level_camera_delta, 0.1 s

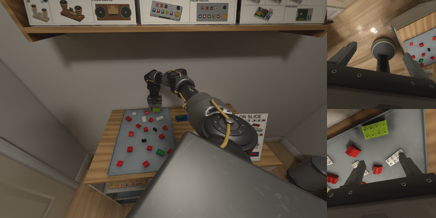R -69 604 694, 0 100 2, 100 0 -6, 78. L -543 208 77, 0 100 0, 58 0 81, 110. Base. Head -54 41. Camera 692, 0 66 75, 100 0 0

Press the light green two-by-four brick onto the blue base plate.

R501515526514500499500 L500500500 B500500500 E501500
